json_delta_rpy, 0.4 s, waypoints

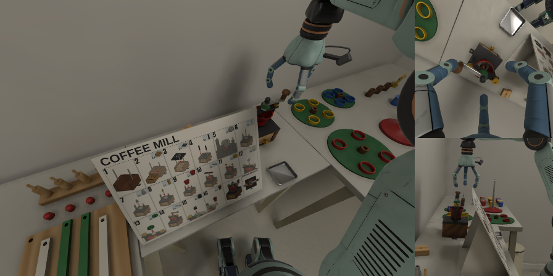R 473 -44 262, -1 0 -100, -44 90 0, 94, tips 0 -60 146, 45 26 147, -45 26 147. Camera 52 209 557, 61 0 -79, -1 -100 0

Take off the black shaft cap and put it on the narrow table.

{"arm": {"position": {"x": 27.8, "y": 34.4, "z": 6.5}, "rotation": {"roll": 0.6, "pitch": -0.4, "yaw": 11.1}, "grip": 0.44, "thumb": {"thumb_x": 0.0, "thumb_y": 14.3, "thumb_z": 0.0}, "index": {"index_x": -15.7, "index_y": -9.4, "index_z": 0.1}, "middle": {"middle_x": 15.7, "middle_y": -9.4, "middle_z": 0.1}}}
